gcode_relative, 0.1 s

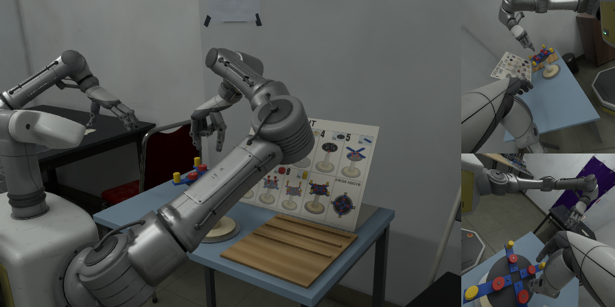R 562 40 245, 1 0 -100, -34 94 0, 25, tips 14 22 134, 17 79 136, 7 46 77, -11 43 69. L 509 448 236, 0 0 -100, -36 93 0, 104, tips 6 35 118, 25 -136 118, 7 -137 118, -12 -138 114. Base. Camera -252 -830 611, 68 66 -31, 68 -73 -5

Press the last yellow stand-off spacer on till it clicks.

T1 G91 G1 X-8.0 Y-26.4 Z7.2 A0.0 B0.0 C0.0 S38.1
T1 M100 (middle) 0.0 0.2 1.1
